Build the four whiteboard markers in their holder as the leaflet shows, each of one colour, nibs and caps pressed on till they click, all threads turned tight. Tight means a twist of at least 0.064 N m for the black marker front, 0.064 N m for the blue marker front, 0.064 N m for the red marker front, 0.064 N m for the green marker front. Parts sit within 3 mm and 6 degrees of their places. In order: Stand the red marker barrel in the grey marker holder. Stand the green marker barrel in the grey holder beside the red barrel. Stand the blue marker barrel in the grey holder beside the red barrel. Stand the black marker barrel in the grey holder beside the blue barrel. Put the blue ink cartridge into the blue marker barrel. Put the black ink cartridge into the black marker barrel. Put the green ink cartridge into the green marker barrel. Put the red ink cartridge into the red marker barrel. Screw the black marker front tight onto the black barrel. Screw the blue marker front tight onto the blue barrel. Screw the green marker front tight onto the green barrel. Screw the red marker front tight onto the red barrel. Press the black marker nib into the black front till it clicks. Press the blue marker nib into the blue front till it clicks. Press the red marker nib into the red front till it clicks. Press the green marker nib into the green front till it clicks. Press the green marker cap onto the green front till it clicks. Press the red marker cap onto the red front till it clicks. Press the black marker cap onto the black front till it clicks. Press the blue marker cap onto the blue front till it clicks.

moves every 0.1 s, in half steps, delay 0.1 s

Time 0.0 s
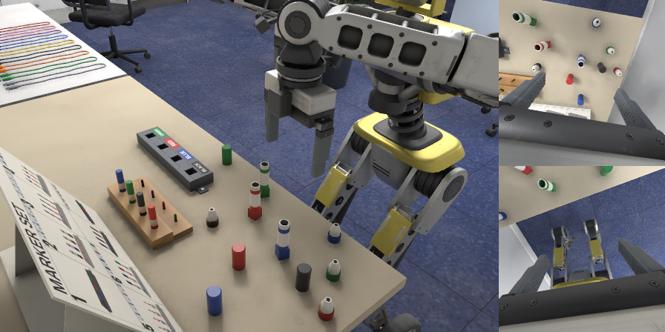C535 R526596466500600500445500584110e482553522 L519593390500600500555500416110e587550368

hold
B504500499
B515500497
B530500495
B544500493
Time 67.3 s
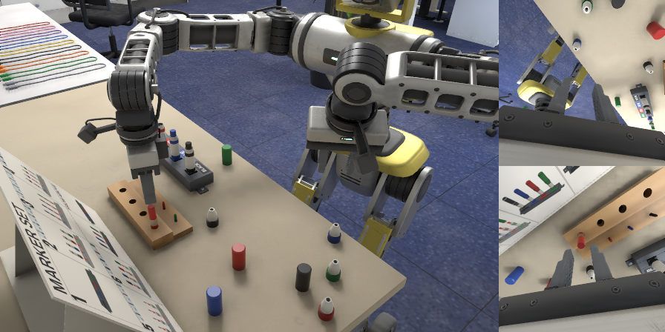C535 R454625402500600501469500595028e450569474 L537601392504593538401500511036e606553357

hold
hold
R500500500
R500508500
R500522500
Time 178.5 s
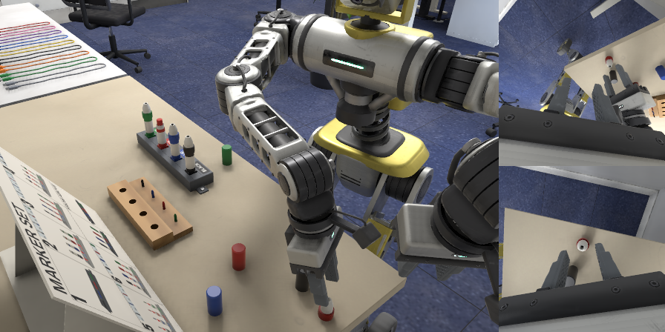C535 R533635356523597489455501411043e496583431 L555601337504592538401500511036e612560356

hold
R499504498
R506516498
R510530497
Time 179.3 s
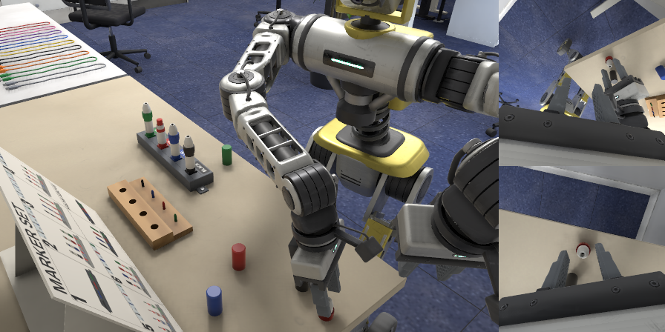C535 R534642356523597488455500411043e498586431 L555601337504592538401500511036e612560356

R500528500
R500522500
R500512500
hold
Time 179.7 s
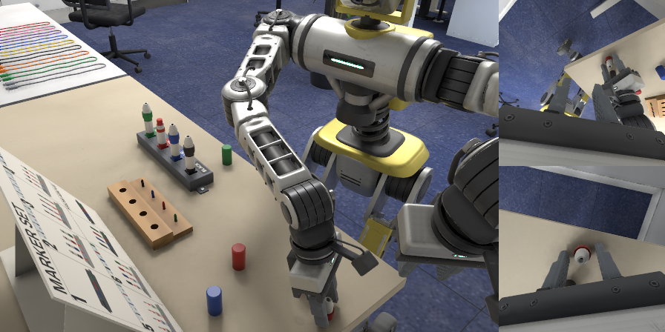C535 R534649356523597488455500411043e499589431 L555601337504592538401500511036e612560356

hold
R500500500500500500474
hold
hold
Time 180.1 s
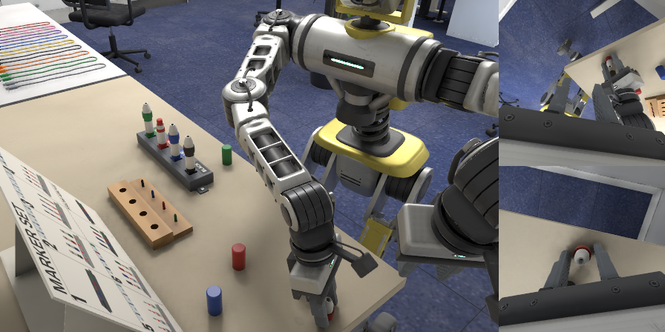C535 R534649356523597488455500411025e499590431 L555601337504592538401500511036e612560356

hold
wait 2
R500474500500496500500
R498446501500492500500
R493422508500482500500
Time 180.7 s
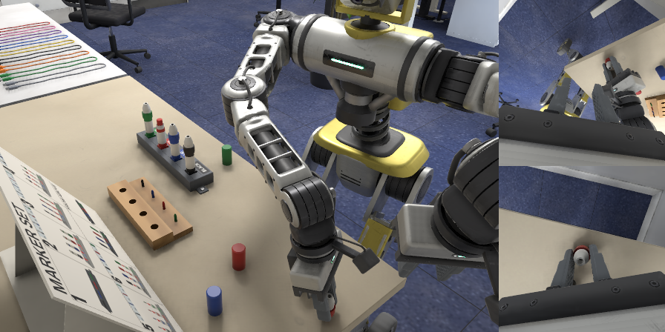C535 R534645356523597489457500410025e499589431 L555601337504592538401500511036e612560356

R487408515502472499500
R478406527502468499500
R469412542500468500500
R459426558500470500500
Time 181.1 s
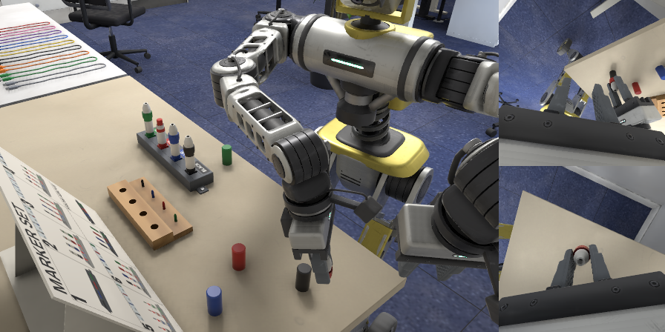C535 R530626361525597494476500403025e494579431 L555601337504592538401500511036e612560356

R450440569502468499500
R444452574502468499500
R440462580502468499500
R439472584502468499500
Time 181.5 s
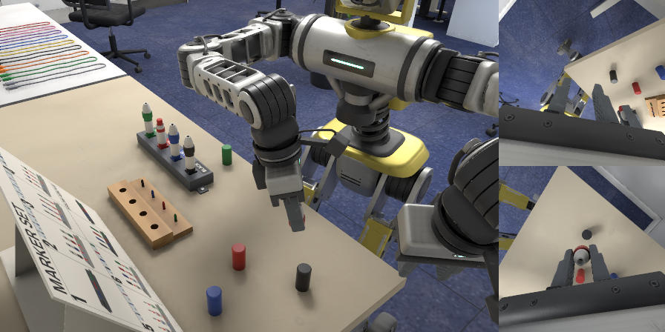C535 R519613376526597499500499400025e478573440 L555601337504592538401500511036e612560356

R437480585501468502500
R437484585503468500500
R437486585502468499500
R435490586502466499500e447490572
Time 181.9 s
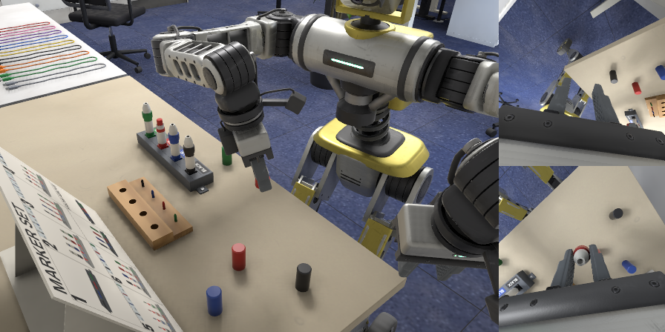C535 R506608395525597506525499403025e463573453 L555601337504592538401500511036e612560356

R435494586503466500500e452486575
R435494586501468502500e458482579
R435496586500468500500e463474585
R437498588502468499500e470476585
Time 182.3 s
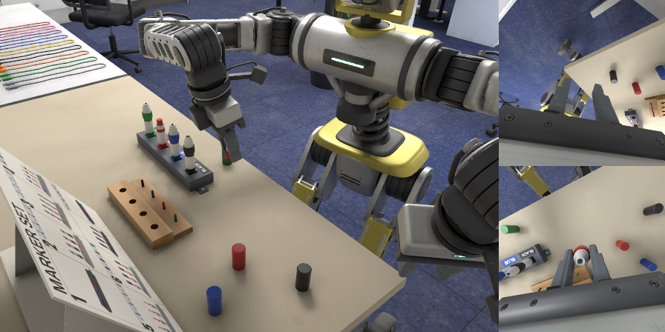C535 R491606414523597511548499412025e452570470 L555601337504592538401500511036e612559356

R437500588503468500500e477480584
R435500586503468500500e483484585
R437500585502468499500e487494584
R437502585500468500500e492494587
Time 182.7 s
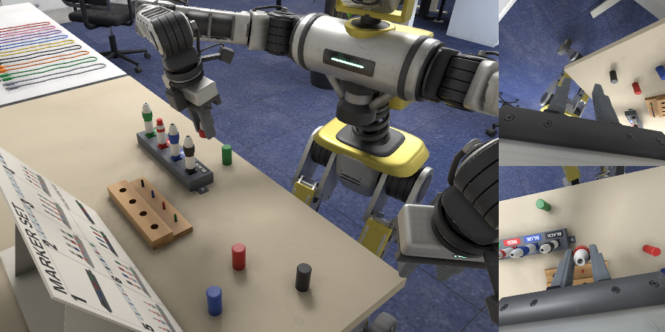C535 R477606433519597517568500427025e447565489 L555601337504592538401500511036e612559356

R437504585500468500500e498496585
R437504585501468502500e503500584
R437506585501468502500e509500582
R437510585502468499500e512510580
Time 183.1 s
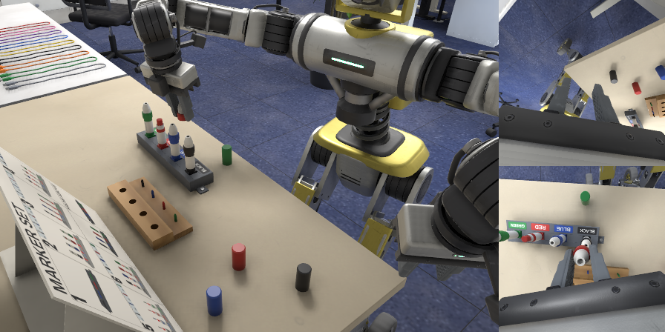C535 R463607452514597521584500445025e446565509 L555601337504592538401500511036e612559356

R436514583500468500500e515520577
R437520582501468502500
R442528578501468502500
R459538558500474500500
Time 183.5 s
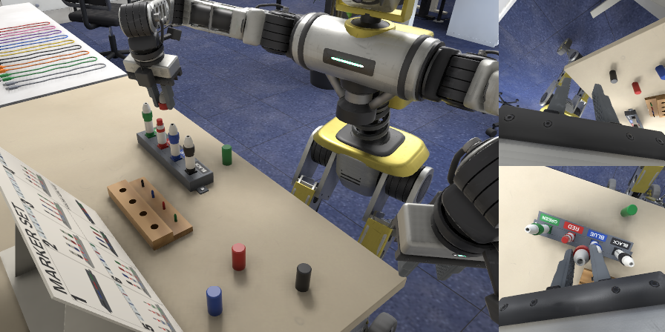C535 R450611470509597524594500467025e450569526 L555601337504592538401500511036e612559356

R477540533500480500500
R490526513501488502500
hold
R499500498500500500500
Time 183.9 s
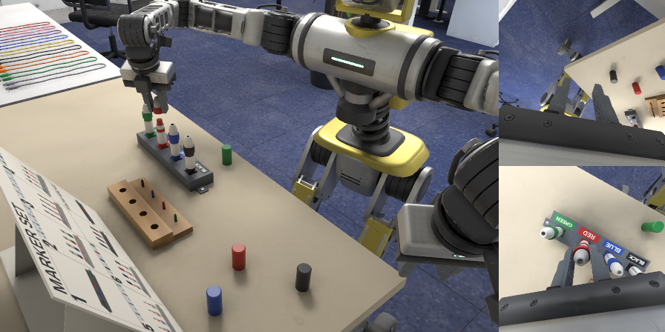C535 R445617477506597525598500479025e453572534 L555601337504592538401500511036e612559356

hold
R500500500
R500508500
R502516499
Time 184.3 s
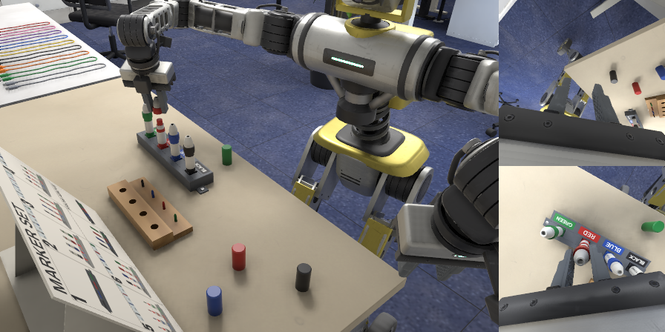C535 R445617477505597525598500479025e453572534 L555601337504592538401500511036e612559356

R500518497
R499516498
R500516500
R500518500
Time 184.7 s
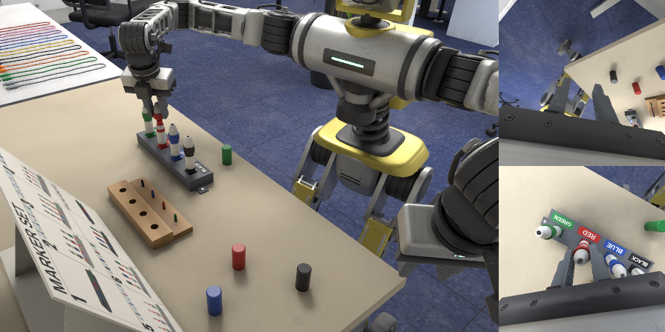C535 R445621477506597525598500479025e453573534 L555601337504592538401500511036e612559356

R500520500
R500518500
R500516500
R500516500
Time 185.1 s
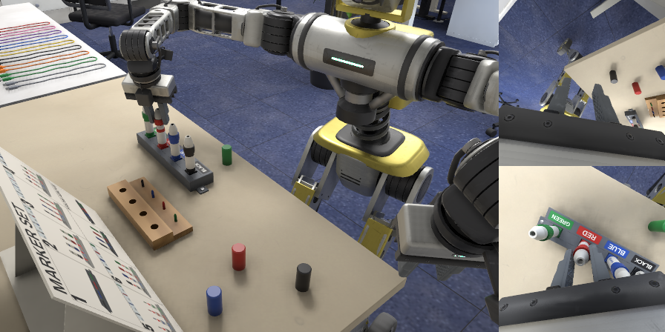C535 R445625477506597525598500479025e453574534 L555601337504592538401500511036e612559356

R500510500
hold
hold
R500504500500500500510
hold
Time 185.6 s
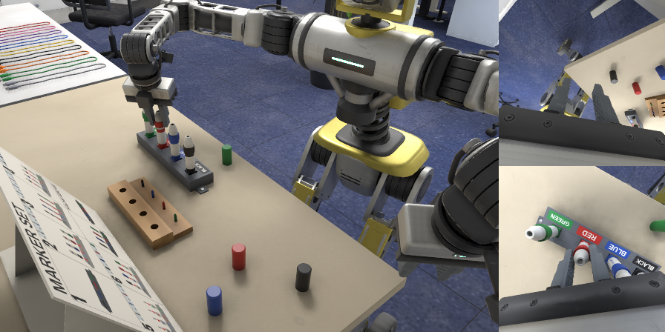C535 R445626477505597525598500479025e453574534 L555601337504592538401500511036e612559356

hold
hold
R502500499494500499500
R502500499487500503500
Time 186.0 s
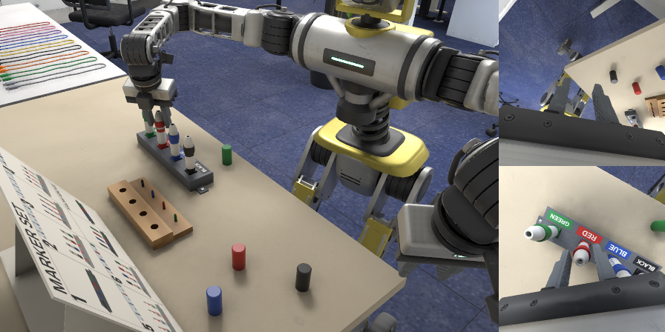C535 R445627477505597525598500479035e453574534 L555601337504592538401500511036e612559356

R500500500481500505500
R499498498475500504500
R498498497475500504500
R499500498478500504500
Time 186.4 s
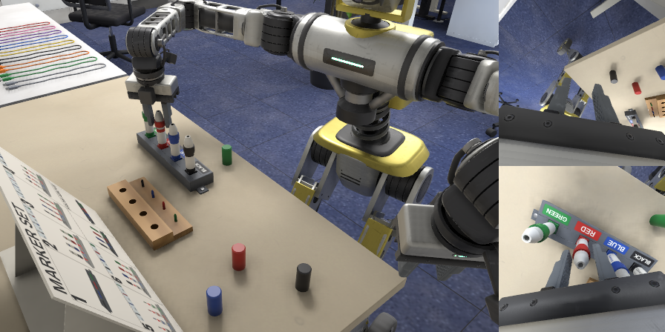C535 R445627476503600510598499479035e456575541 L555601337504592538401500511036e612559356

R500500500482476504500
R500500500491434502500
R500500500497408500500
R502500499502398499500
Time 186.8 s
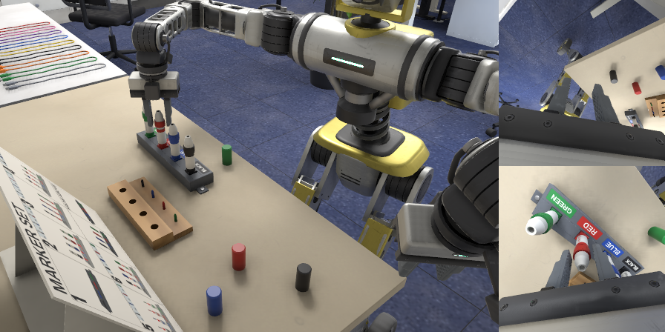C535 R445627476500600499599500512035e460576547 L555601337504592538401500511036e612559356

R500500500502396499500
R500500500500396500500
R500500500500396500500
R500500500500396500500
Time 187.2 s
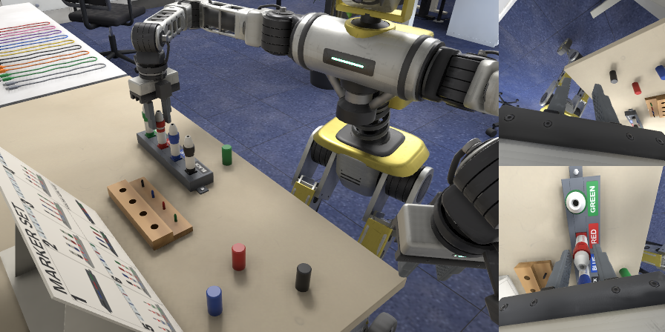C535 R445627476500600500561500579035e460576547 L555601337504592538401500511036e612559356

R500500500500398500500
R500500500499398498500
R500500500499396498500
R500502500500396500500
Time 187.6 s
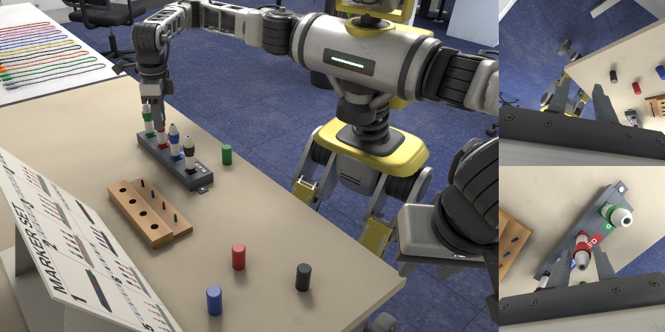C535 R445627476500600500497500600035e460576547 L555601337504592538401500511036e612559356

R500500500500396500500
R500500500500396500500
R500500500500422500500
R500500500500464500500
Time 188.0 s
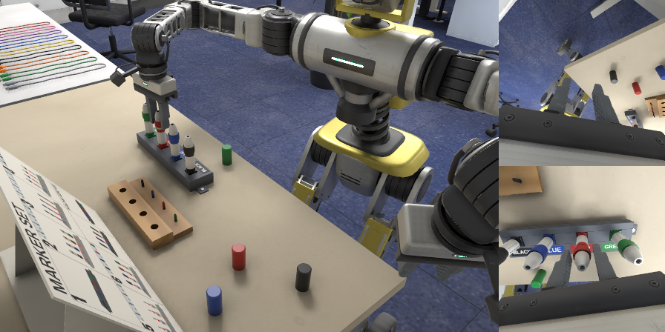C535 R445627476501600500422500562035e460576547 L555601337504592538401500511036e612559356

R500500500500490500500
hold
R500500500500500500485
hold
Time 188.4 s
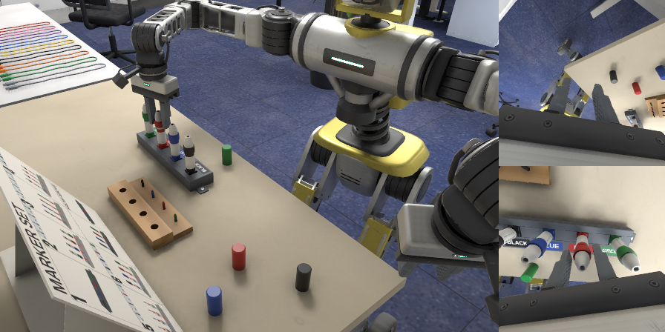C535 R445627476501600500416500555030e460576547 L555601337504592538401500511036e612559356

hold
hold
R500500500500502500494
hold
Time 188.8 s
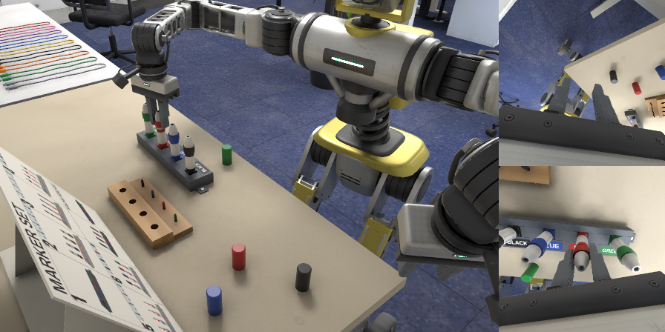C535 R445627476501600500416501555024e460576547 L555601337504592538401500511036e612559356

hold
R500500500500544500500
R500500500500588500500
R500500500500604500500
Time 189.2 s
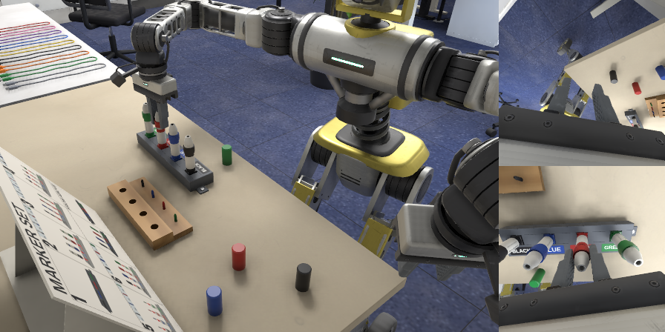C535 R445627476501600500432501573024e460576547 L555601337504592538401500511036e612559356

R500500500500606500500
R500500500500606500500
R500500500502604499500
R501500502502604499500
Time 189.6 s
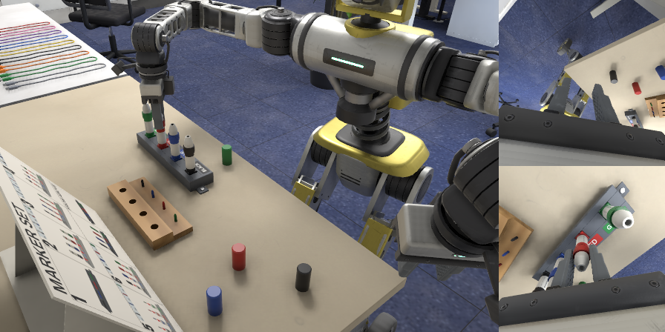C535 R445627476500600499505501600024e460576547 L555601337504592538401500511036e612559356

R501500502502606499500
R501500502500606500500
R501502502502606499500
R500502500502606499500
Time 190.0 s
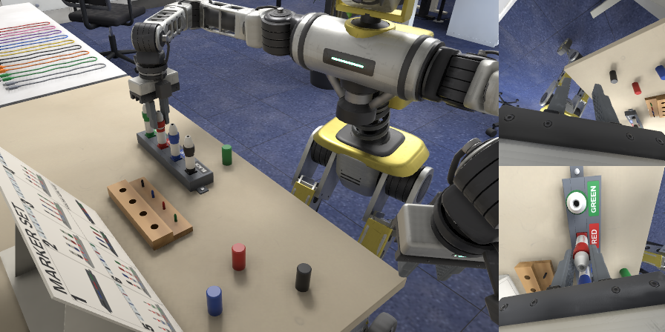C535 R445627476500600499575501566024e460576547 L555601337504592538401500511036e612559356

R500500500502604499500
R500500500502604499500
R503500500500606500500
R503500500500606500500
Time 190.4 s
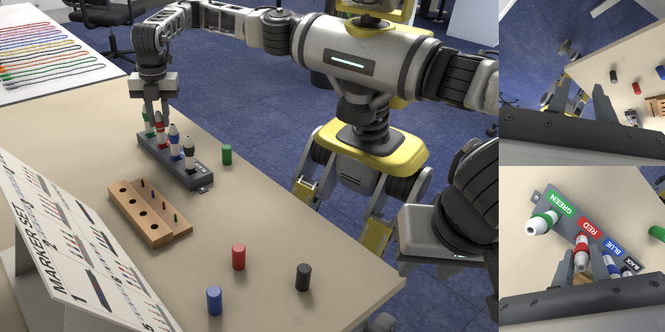C535 R445627476500600500600500491024e460576547 L555601337504592538401500511036e612559356

R501502502502606499500
R500502500502606499500
R500500500502604499500
R500500500500604500500
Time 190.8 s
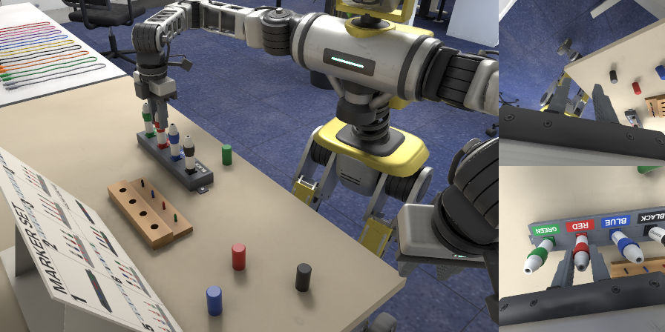C535 R445627476500600500563500422024e460576547 L555601337504592538401500511036e612559356

R500502500500606500500
R502502499500606500500
R502502499500606500500
R500502500500604500500
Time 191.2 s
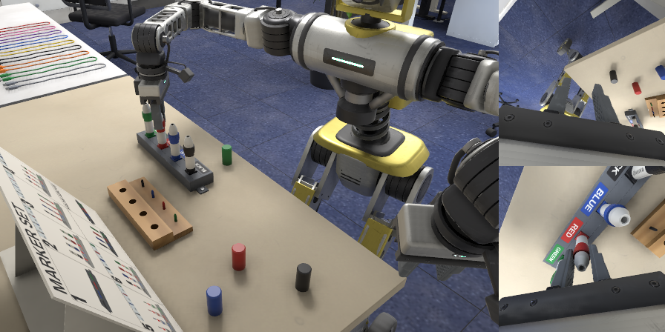C535 R445627476500600500487500401024e460576547 L555601337504592538401500511036e612559356

R500502500499604498500
R500502500499606498500
R500502500500606500500
R500502500500606500500
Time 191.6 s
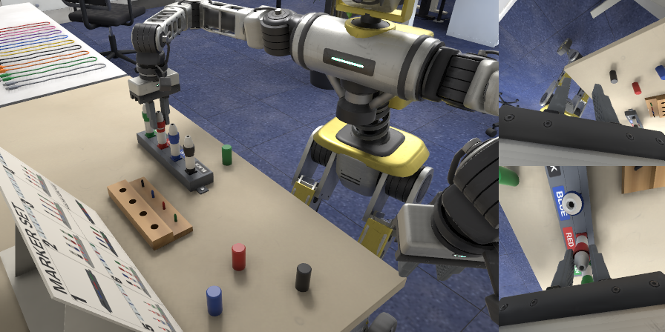C535 R445627476500600500420500440024e460576547 L555601337504592538401500511036e612559356

R500502500500598500510
R500502500500560500509
R500500500500522500500
hold
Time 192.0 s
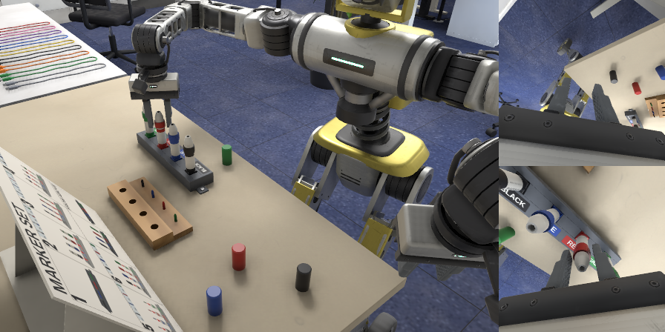C535 R445628476500600500400500493033e460576547 L555601337504592538401500511036e612559356

R500500500500492500500
R500500500500452500500
R500500500499412498500
R500500500499394498500
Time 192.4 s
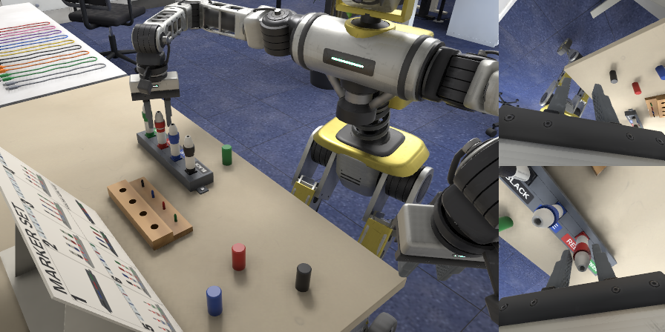C535 R445628476500600500405500470033e460576547 L555601337504592538401500511036e612559356

R499500498500390500500
R499500498500390500500
R500500500500390500500
R501500502498390501500
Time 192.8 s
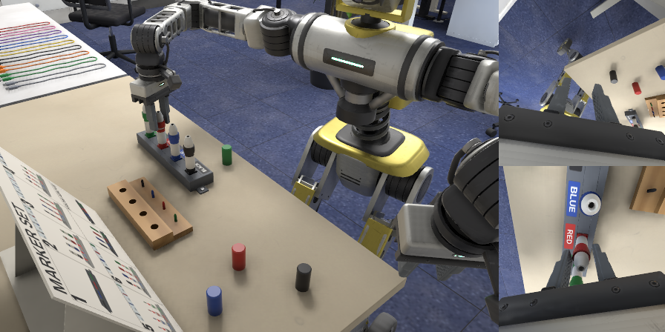C535 R445628476501600500458500409033e460576546 L555601337504592538401500511036e612559356

R500498500498392501500
R500498500500392500500
R500500500500390500500
R500500500500390500500
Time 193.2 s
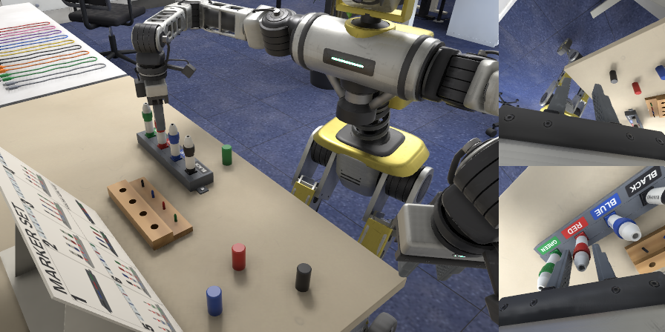C535 R445627476500600500529500404033e460576547 L555601337504592538401500511036e612559356

R500500500500390500500
R500500500500390500500
R500500500499392498500
R500500500499392498500
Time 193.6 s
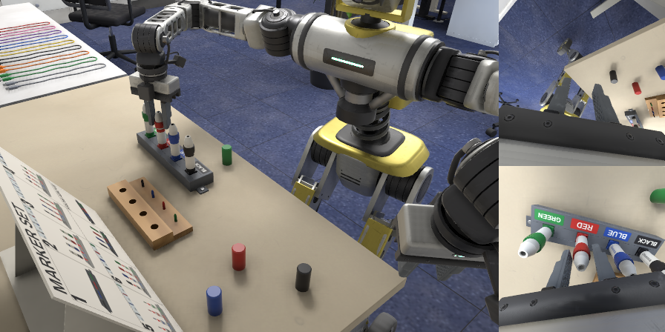C535 R445628476500600500595500468033e460576547 L555601337504592538401500511036e612559356

R500500500500390500500
R500500500500390500500
R500500500500390500500
R500500500500390500500
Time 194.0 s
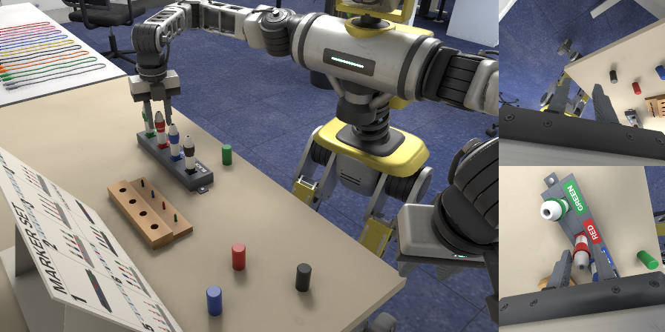C535 R445628476500600500587500549033e460576546 L555601337504592538401500511036e612559356

R500500500500390500500
R500500500499392498500
R500500500499392498500
R500500500500390500500
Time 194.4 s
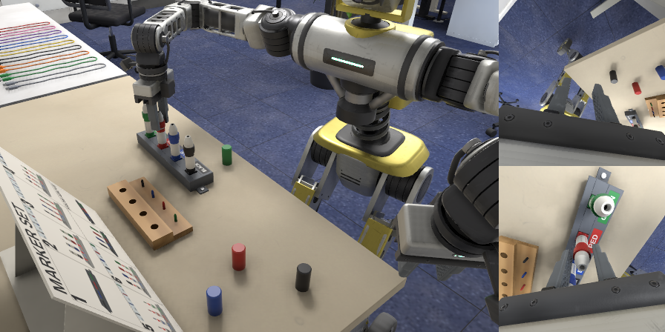C535 R445627476501600500523500597033e460576547 L555601337504592538401500511036e612559356

R500500500500390500500
R500500500500390500500
R500500500500390500500
R500500500500392500500
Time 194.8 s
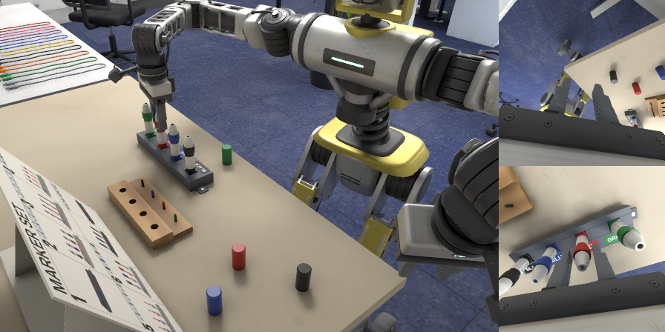C535 R445627476500600500442500582033e460576546 L555601337504592538401500511036e612559356

R500500500500400500500
R500498500500436500500
hold
R500500500
